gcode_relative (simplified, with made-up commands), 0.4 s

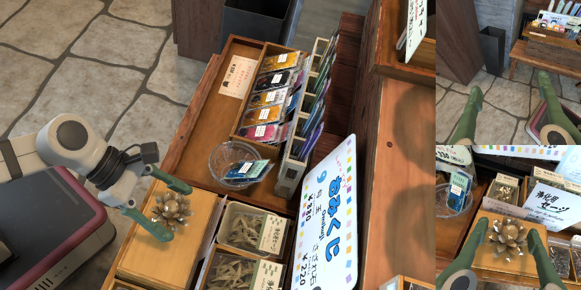R 216 -500 106, 32 -69 -64, -91 -42 0, 73. L 388 301 167, 58 -66 -49, -59 -75 31, 100. Camera 54 -715 706, 43 35 -83, 68 -73 5

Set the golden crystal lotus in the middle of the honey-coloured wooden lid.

T1 G91 G1 X-9.9 Y-6.6 Z-12.7 A0.0 B0.0 C0.0 S65.0
